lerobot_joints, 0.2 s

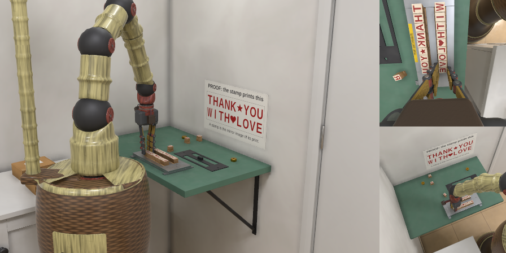R joints 11 12 40 96 0 32 128, 529 -94 43, 0 0 -100, -65 76 1, 22. Torso joints 257. Camera -1448 -416 723, 96 7 -28, 7 -100 1
{"j1.pos": 10.9, "j2.pos": 12.4, "j3.pos": 39.7, "j4.pos": 95.8, "j5.pos": 0.4, "j6.pos": 32.1, "j7.pos": 127.9, "grip.pos": 16, "t1.pos": 256.6}

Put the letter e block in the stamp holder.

{"j1.pos": 10.9, "j2.pos": 12.4, "j3.pos": 39.8, "j4.pos": 95.8, "j5.pos": 0.3, "j6.pos": 32.0, "j7.pos": 128.0, "grip.pos": 26, "t1.pos": 256.6}
